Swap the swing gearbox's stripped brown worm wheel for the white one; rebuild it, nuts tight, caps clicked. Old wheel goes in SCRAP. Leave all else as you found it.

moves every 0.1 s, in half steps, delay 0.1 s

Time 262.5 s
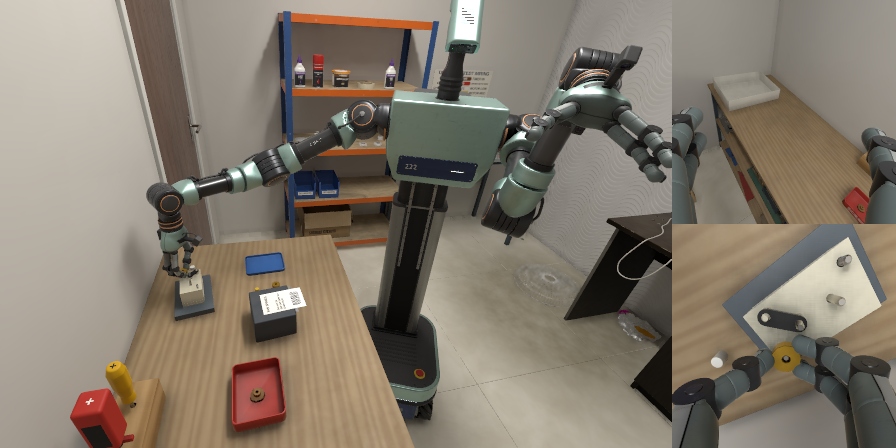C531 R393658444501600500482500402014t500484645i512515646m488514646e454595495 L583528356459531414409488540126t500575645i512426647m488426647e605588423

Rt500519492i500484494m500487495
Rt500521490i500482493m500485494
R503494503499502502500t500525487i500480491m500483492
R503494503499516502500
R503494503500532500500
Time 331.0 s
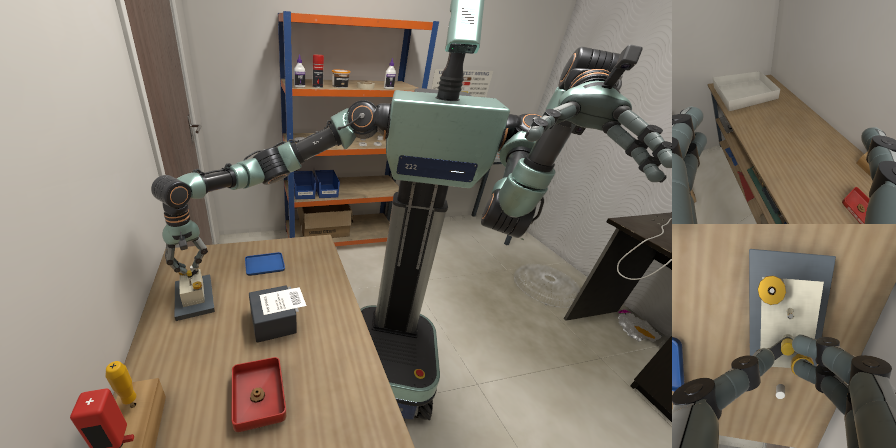C531 R400651440500600500413500451012t500485645i512514646m488514647e453596500 L583528356459531414409488540126t500575645i512426647m488426647e605588423

Rm500492499
Rt500503500
hold
hold
hold
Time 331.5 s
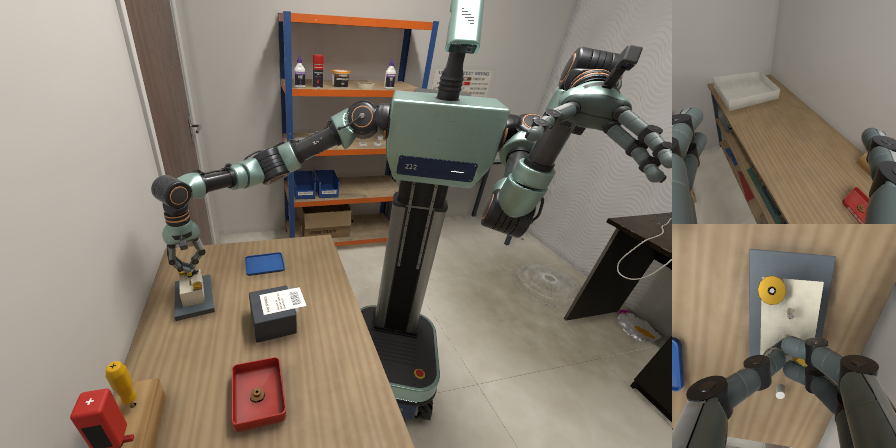C531 R400651440500600500413500451000t500493645i512506645m488506646e453596500 L583528356459531414409488540126t500575645i512426647m488426647e605588423

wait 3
R505502504499502502500
R505508504
R505508504
R504506501
R504506501
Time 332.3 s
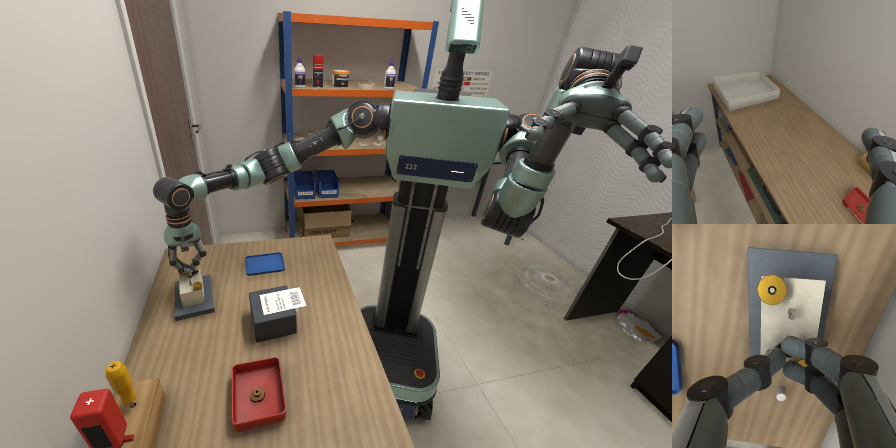C531 R401653440500600499412499452000t500493645i512506645m488506646e453597501 L583528356459531414409488540126t500575645i512426647m488426647e605588423

R504506501
R503506503
R503510503i500501501
R503514503m500501501
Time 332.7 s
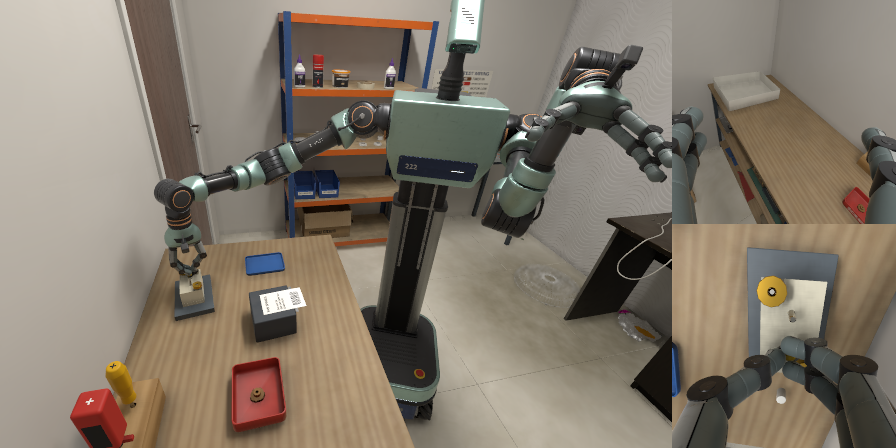C531 R401654440499600499412499452000t500493645i512505645m488506645e453597501 L584528357459531414409488540126t500575645i512426647m488426647e605588423

R503516503i500503502m500502501
R503516503m500503502
Ri500505503m500504502
R503506503
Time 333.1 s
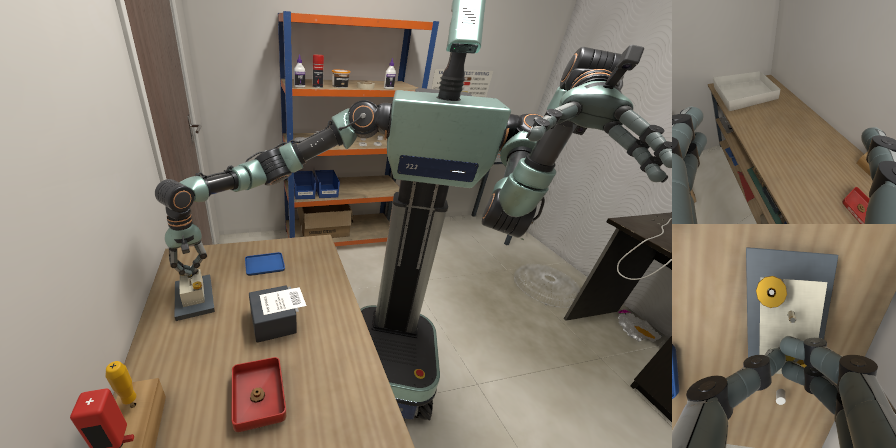C531 R401654440499600499412499452000t500493645i512505645m488505645e453597500 L584528357459531414409488540126t500575645i512426647m488426647e605588423

R503498503
R503490503i500501500m500500501
R501482503
R503482503i500499499
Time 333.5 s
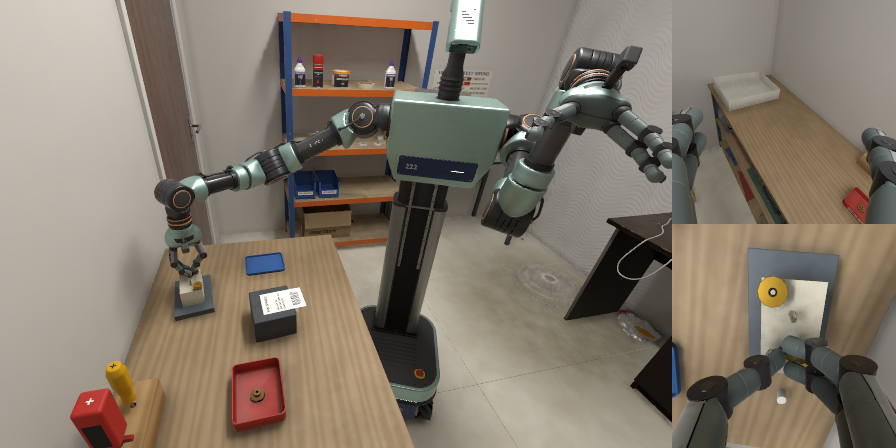C531 R401653440500600499412499452000t500493645i512507646m488507646e453596501 L583529356459531414409488540126t500575645i512426647m488426647e605588423

Rm500499499
R505494504
hold
Rt500494501i500506501m500507501
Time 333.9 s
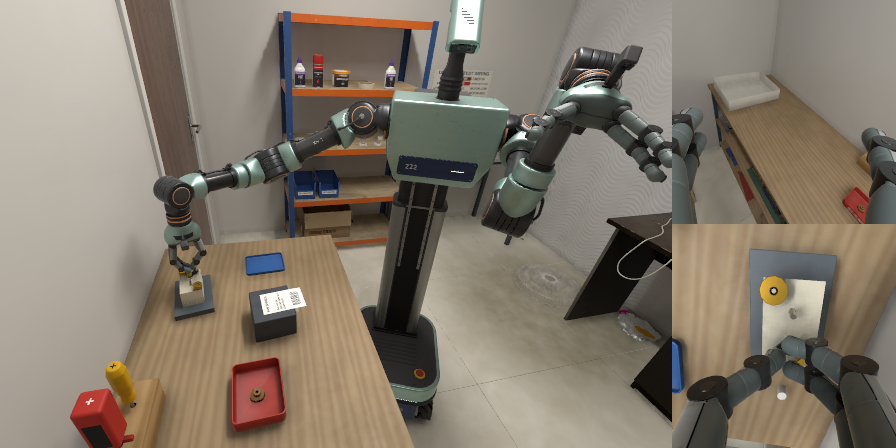C531 R401651440500600499412499452000t500493645i512506645m488506645e453596501 L584528357459531414409488540126t500575645i512426647m488426647e605588423

R502496501t500489501i500511501m500512501
R501492503
R498486516499502502500
R489482536499504502500
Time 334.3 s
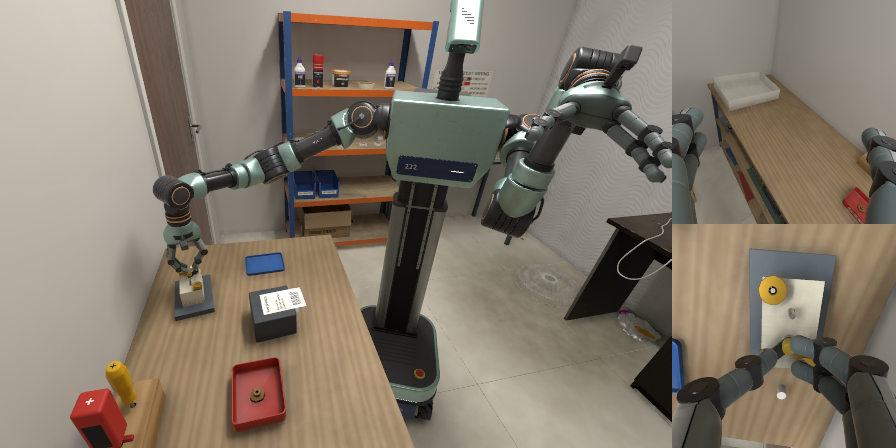C531 R400651440500600499412500452016t500483646i512516646m488516646e452595503 L583528356459531414409488540126t500575645i512426647m488426647e605588423

R477494564499510504500
R471512581497514508500
R469530587497514508500
R471542581496510505500
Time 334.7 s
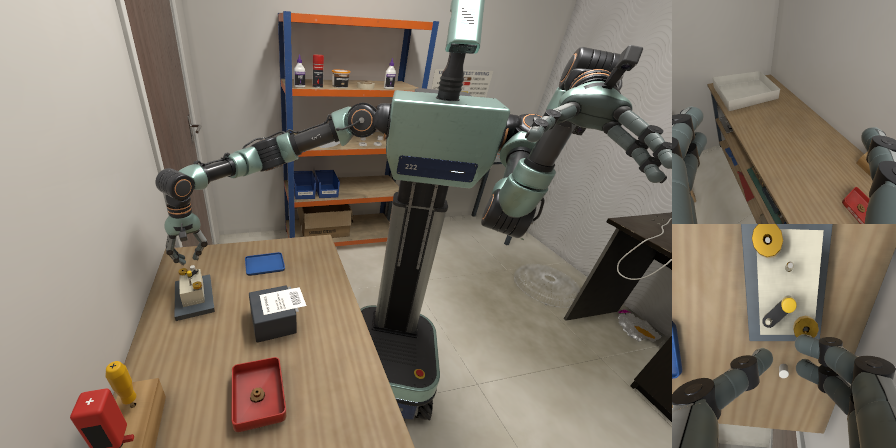C531 R395652453495600499409495459019t500482646i512517646m488517646e448585518 L583528357458531414409488540126t500575645i512426647m488426647e605588423

R475556570497508503500
R482562555497506501500
R490556535
R495544520
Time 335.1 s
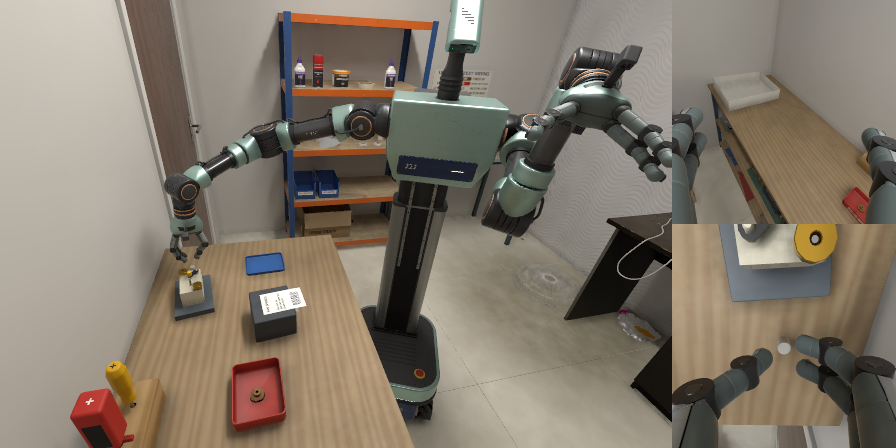C531 R390664466494600497407493464019t500482646i512517646m488518646e448585522 L584528356459531414409488540126t500575645i512426647m488426647e605588422

R500524511
R504506506501500503500
hold
R504496501
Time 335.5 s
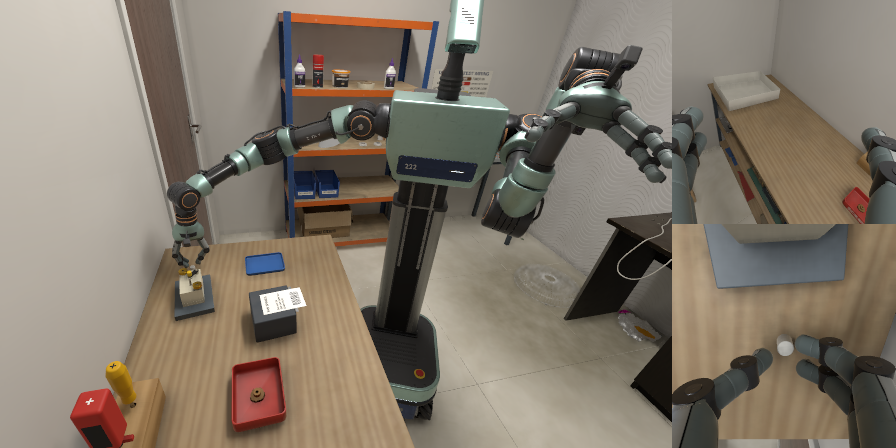C531 R389669468493600497407493464019t500482646i512517646m488518646e449587522 L583528356459531414409488540126t500575645i512426647m488426647e605588422

hold
hold
R501510503
R501522504
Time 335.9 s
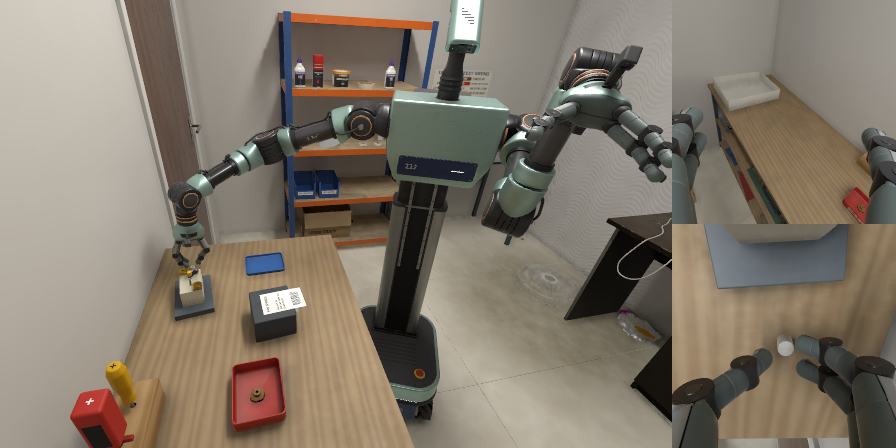C531 R389669468493600498407493464019t500482646i512517646m488518646e449589522 L583528356459531414409488540126t500575645i512426647m488426647e605588423

R501528504
R501522503
R504512501
hold
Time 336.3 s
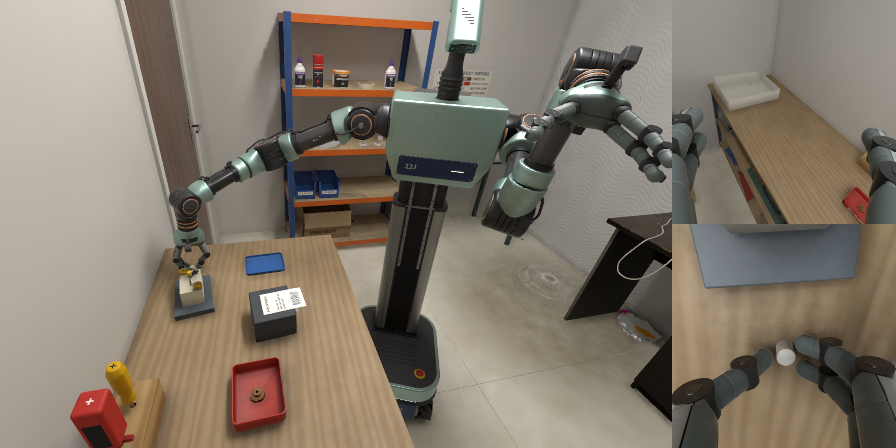C531 R389675468493600498407493464019t500482646i512517646m488518646e451593519 L583528356459531414409488540126t500575645i512426647m488426647e605588423

hold
hold
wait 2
Rt500506500i500496500m500496500
hold
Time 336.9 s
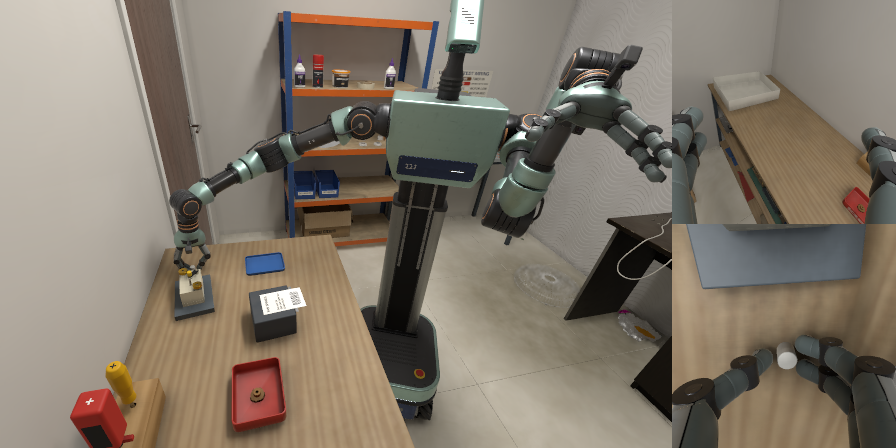C531 R389675468493600498407493464017t500483646i512517646m488517646e451593519 L583528356459531414409488540126t500575645i512426647m488426647e605588423

Rt500506500i500496500m500496500
Rt500506500i500495500m500496500
Rt500501500i500498500m500496500
Ri500501500m500495500
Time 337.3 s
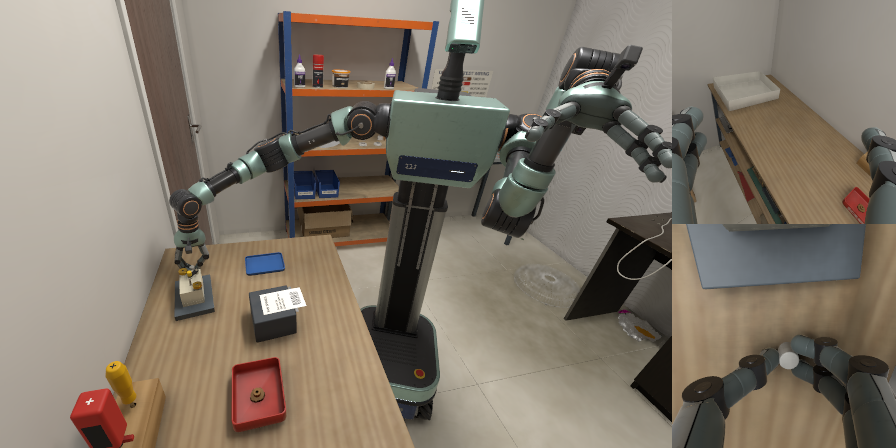C531 R389675468493600497407493464008t500488646i512514647m488513647e451593519 L583528356459531414409488540126t500575645i512426647m488426647e605588423

Rt500504498i500497499m500499499
Rt500508497i500495498m500498499
hold
Ri500495498
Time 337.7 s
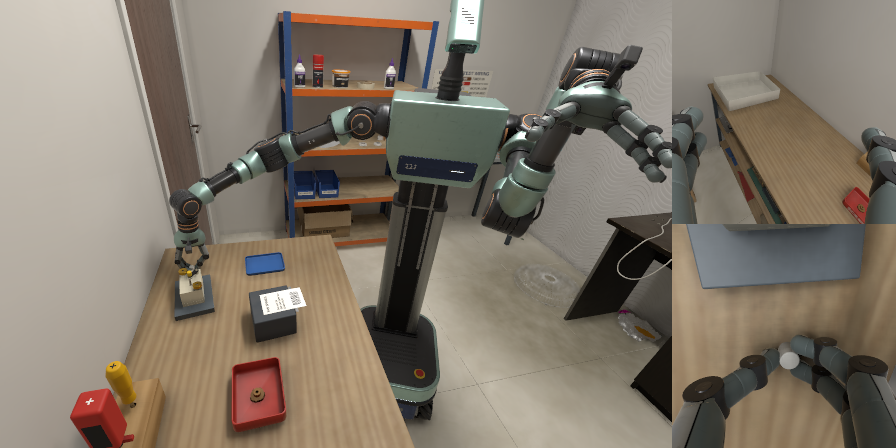C531 R389675468493600498407493464007t500490646i512514647m488512647e451593519 L583528356459531414409488540126t500575645i512426647m488426647e605588423

Ri500494498m500497499
hold
hold
R504490501
R504478499
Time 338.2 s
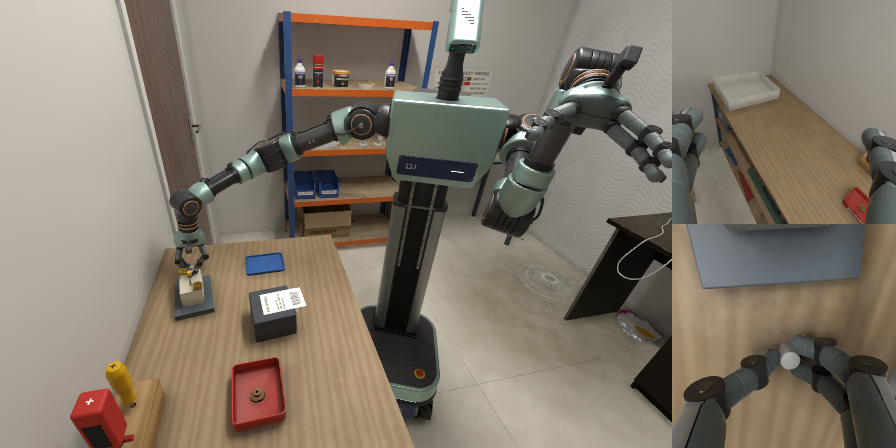C531 R389675468493600497407493464006t500490646i512513647m488512647e451593520 L583528356459531414409488540126t500575645i512426647m488426647e605588423

R510452484500496500500
R518430466500490500500
R526416446500484500500
R532418433500482500500
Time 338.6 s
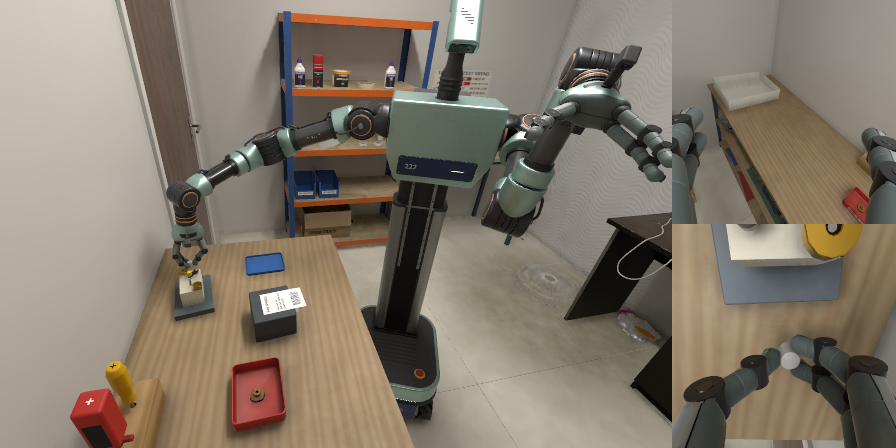C531 R392662461493600497410493458006t500490646i512513647m488512647e448587520 L583528357459531414409488540126t500575645i512426647m488426647e605588422

R535426421498480499500
R536436417498480499500
R539450410500482500500
R539468414500484500500
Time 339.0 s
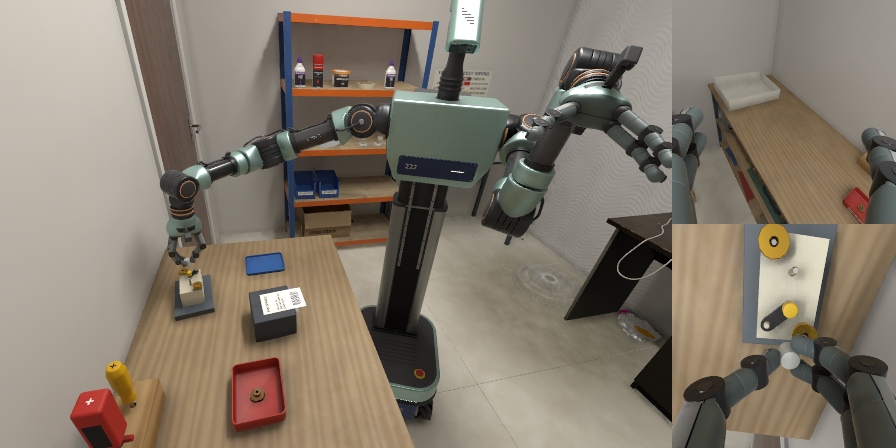C531 R398649443494600496416492446006t500490646i512513647m488512647e450592510 L583528356459531414409488540126t500575645i512426647m488426647e605588423

R532490433500488500500m500496498
R522506457
R511508481
hold
